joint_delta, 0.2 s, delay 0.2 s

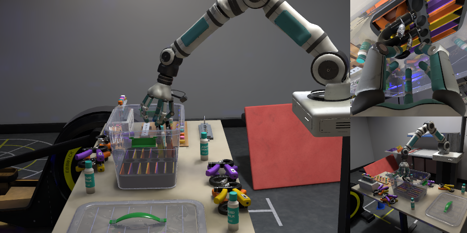R joints 21 39 92 19 36 -45, 685 -188 187, 31 8 -95, 93 16 32, 52, tips 0 -34 146, 33 -11 147, 20 27 147, -20 27 147, -32 -11 146. Torso joints 691. Base. Camera 569 1751 718, 2 -97 -26, -100 -1 -3

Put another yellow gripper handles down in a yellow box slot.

R494459517484526552501i500500500m500500500r500500500l500500500 B500500500
